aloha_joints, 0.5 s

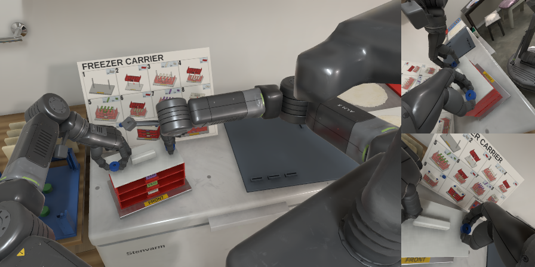R joints 78 13 -84 90 41 -100 98, 525 -20 139, 0 0 -100, 90 -44 0, 19, tips 15 28 124, 25 61 126, 6 62 125, -10 43 56, -22 42 51. L joints 79 28 -76 57 114 -84 -80, 542 138 139, -1 -2 -100, 28 96 -2, 19, tips 14 -28 124, 24 -62 125, 6 -62 125, -10 -42 56, -22 -42 51. Torso joints 356. Base. Camera -43 246 782, 61 -39 -69, -54 -84 0
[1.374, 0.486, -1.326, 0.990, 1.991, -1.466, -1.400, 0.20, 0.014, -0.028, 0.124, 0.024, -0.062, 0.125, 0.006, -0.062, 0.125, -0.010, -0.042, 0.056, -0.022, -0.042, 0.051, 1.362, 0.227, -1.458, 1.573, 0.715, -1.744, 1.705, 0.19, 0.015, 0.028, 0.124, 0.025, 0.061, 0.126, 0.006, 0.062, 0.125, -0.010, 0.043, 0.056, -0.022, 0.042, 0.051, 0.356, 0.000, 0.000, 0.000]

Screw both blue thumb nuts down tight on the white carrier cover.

[1.360, 0.668, -1.371, 1.329, 1.830, -1.098, -0.778, 0.24, 0.014, -0.025, 0.124, 0.024, -0.064, 0.126, 0.007, -0.065, 0.125, -0.010, -0.041, 0.056, -0.021, -0.041, 0.052, 1.373, 0.387, -1.473, 1.692, 0.776, -1.389, 1.252, 0.23, 0.015, 0.026, 0.124, 0.025, 0.064, 0.126, 0.006, 0.065, 0.125, -0.010, 0.042, 0.056, -0.022, 0.042, 0.051, 0.356, 0.000, 0.000, 0.000]
